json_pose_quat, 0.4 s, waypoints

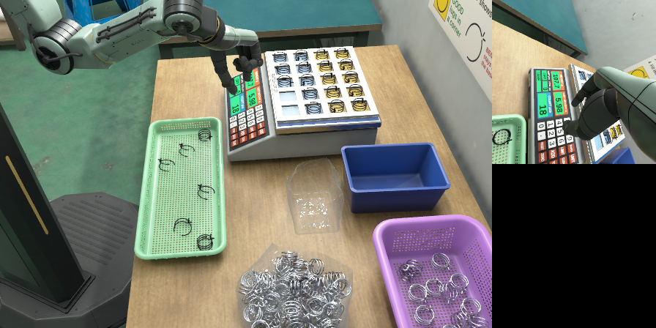R 245 -520 152, -2 -20 -98, 99 -15 1, 20, tips 19 29 149, 20 84 150, 8 52 89, -13 49 79. Base. Camera -580 -956 822, 62 33 -71, 43 -90 -4
{"arm": {"position": [0.245, -0.520, 0.152], "rotation": [0.068, 0.756, 0.647, -0.073], "gripper": 0.020, "thumb": [0.019, 0.029, 0.149], "index": [0.020, 0.084, 0.150], "middle": [0.008, 0.052, 0.089], "ring": [-0.013, 0.049, 0.079]}, "base": [0.000, 0.000, 0.000]}

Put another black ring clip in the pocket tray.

{"arm": {"position": [0.184, -0.450, 0.056], "rotation": [0.057, 0.799, 0.593, -0.079], "thumb": [0.020, 0.029, 0.149], "index": [0.019, 0.083, 0.150]}}
